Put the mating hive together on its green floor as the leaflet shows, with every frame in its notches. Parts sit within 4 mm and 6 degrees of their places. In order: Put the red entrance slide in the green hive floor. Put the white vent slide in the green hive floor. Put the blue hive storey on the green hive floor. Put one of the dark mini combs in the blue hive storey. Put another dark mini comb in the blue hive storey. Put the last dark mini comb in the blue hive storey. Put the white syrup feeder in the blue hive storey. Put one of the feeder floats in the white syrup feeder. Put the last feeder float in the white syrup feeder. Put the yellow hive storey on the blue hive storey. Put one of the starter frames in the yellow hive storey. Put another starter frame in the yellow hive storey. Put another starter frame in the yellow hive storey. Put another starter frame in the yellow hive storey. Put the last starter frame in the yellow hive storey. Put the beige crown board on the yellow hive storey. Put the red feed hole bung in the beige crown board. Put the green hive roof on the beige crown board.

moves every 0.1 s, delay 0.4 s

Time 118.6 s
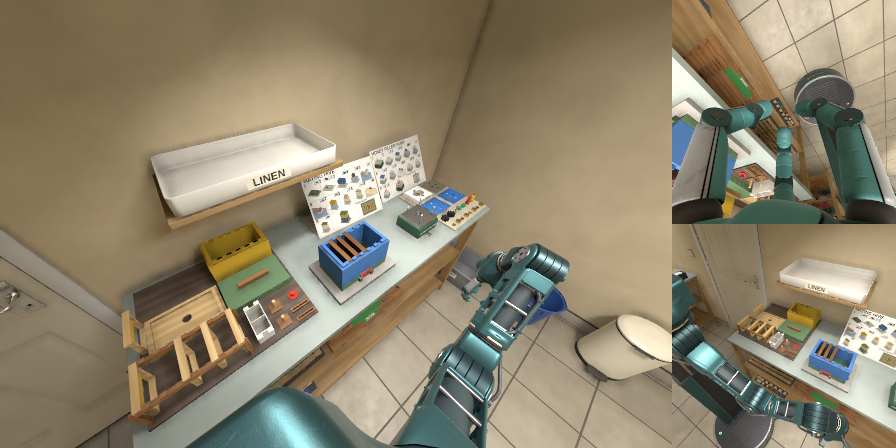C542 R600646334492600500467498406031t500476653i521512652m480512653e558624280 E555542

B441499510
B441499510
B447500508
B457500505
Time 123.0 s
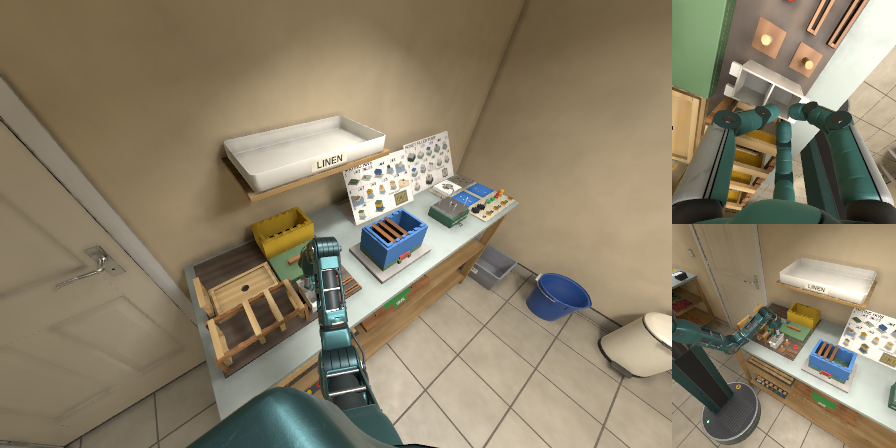C542 R481667358500600500555500417013t500485653i513508652m487507653e502637285 E555542

R501500500500499500500
hold
R500500500500500500500
R500500500
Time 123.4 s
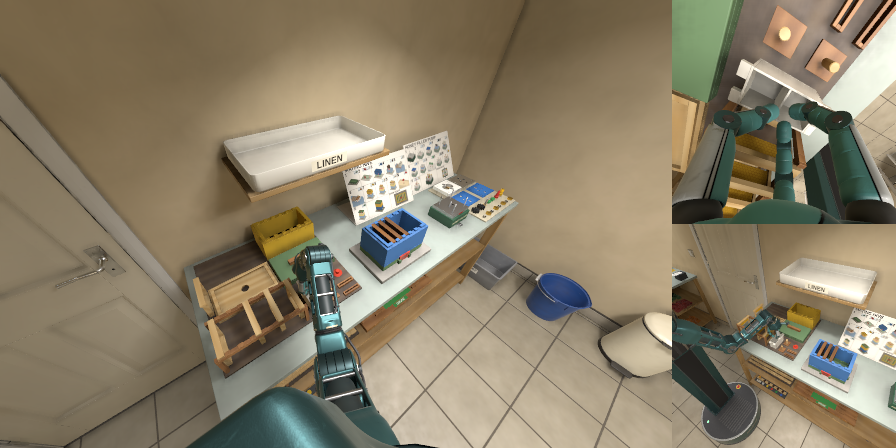C542 R477675359500600500558500418013t500485653i513508652m487507653e500638283 E555542

R501502500
R501506500500499500500
R501509500
R500511500
R500512500
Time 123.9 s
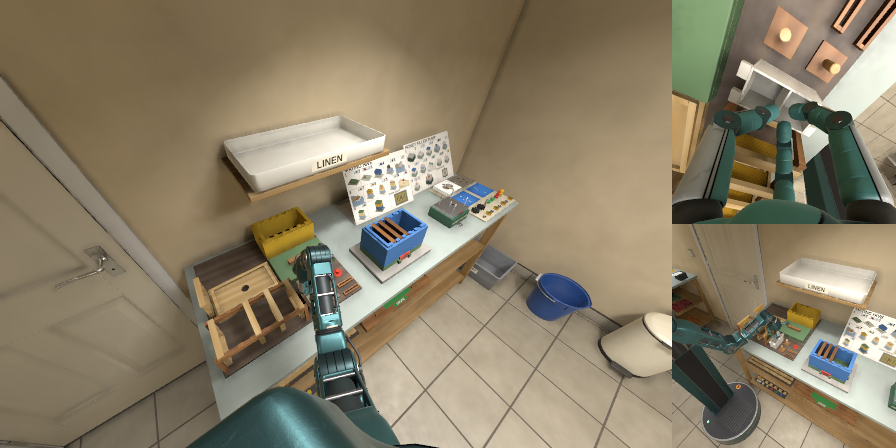C542 R477675359500600500558500419013t500485653i513508652m487507653e501638283 E555542

R500511500
R500506500
hold
Rm498501501
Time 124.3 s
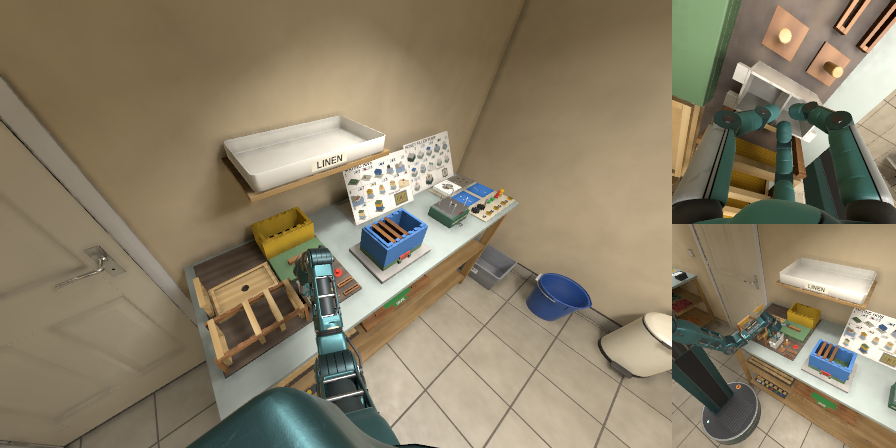C542 R477678359500600500559500419013t500485653i513508652m487507653e501638283 E555542

Ri502501501m497502501
Rt500503500i500500501m501500501
Rt500505500i497498501m503498501
Rt500505500
